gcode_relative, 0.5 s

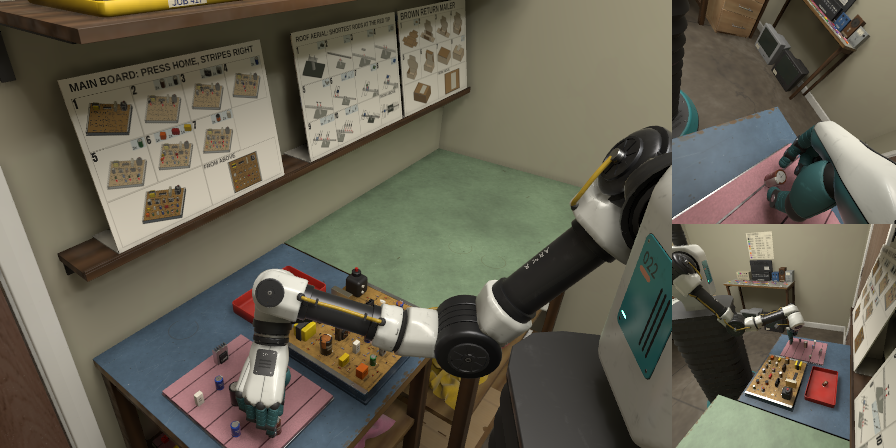R 487 -139 16, 0 0 -100, 0 100 0, 15, tips 15 26 124, 15 68 126, 6 44 74, -10 40 66, -22 39 60. Base. Camera 303 387 735, 13 -85 -52, -99 -16 1

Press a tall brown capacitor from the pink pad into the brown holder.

G91 G1 X0.5 Y0.2 Z-5.0 A0.0 B0.0 C0.0 S7.6
M100 (thumb) 0.7 5.5 0.0
M100 (index) 0.9 -6.3 0.0
